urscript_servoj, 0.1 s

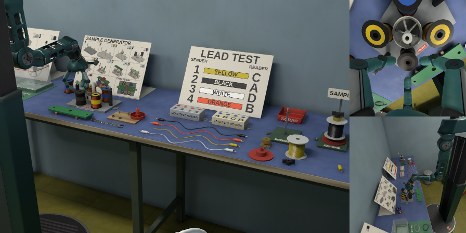R joints 14 -4 101 16 -60 155, 417 -59 94, 0 0 -100, -99 -14 0, 57, tips 0 -37 143, 32 18 143, -32 19 143. Torso joints 835. Base. Camera -1323 -1158 791, 87 30 -39, 33 -94 0
servoj([0.2477, -0.0702, 1.7683, 0.2783, -1.0521, 2.6985])
rq_move(156)
set_thumb([0.000, -0.037, 0.143])
set_index([0.032, 0.018, 0.143])
set_middle([-0.032, 0.019, 0.143])
set_torso([0.835])
set_base([0.000, 0.000, 0.0000])

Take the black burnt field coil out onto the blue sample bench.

servoj([0.2479, -0.0696, 1.7372, 0.2835, -1.0232, 2.6885])
rq_move(155)
set_index([0.032, 0.019, 0.143])
set_base([0.000, 0.000, 0.0002])
